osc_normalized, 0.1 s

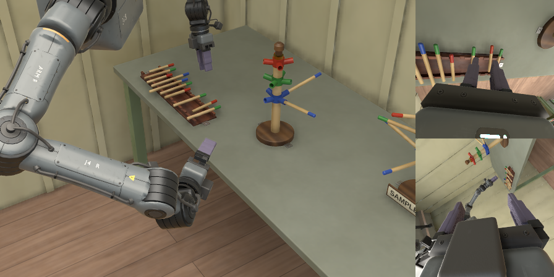R 309 -307 332, 11 98 -18, -33 -14 -93, 94. L 195 473 140, 16 -24 -96, 61 -74 29, 27. Base. Camera 494 -1316 1156, -13 79 -59, 99 14 -3

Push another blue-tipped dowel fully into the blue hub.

[0.000, 0.000, 0.000, 0.000, 0.000, 0.000, -1.00, -0.150, 0.061, -0.051, 0.039, 0.069, -0.003, 0.43, 0.000, 0.000, 0.000]
